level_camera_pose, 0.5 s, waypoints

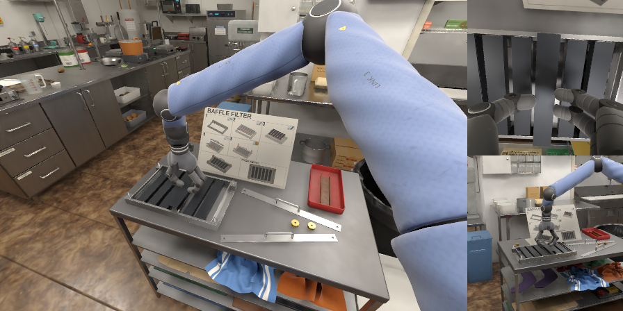R -186 577 587, 0 100 0, 94 0 -33, 28, tips 0 -27 159, 15 24 160, -15 24 160. Head -9 35. Camera 634, 0 58 81, 100 0 0
R454644397500600500594500467028t500500500i500500500m500500500 E500500

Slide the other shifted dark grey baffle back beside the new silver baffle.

R454646397500600500594500467013t500505498i500495498m500495498
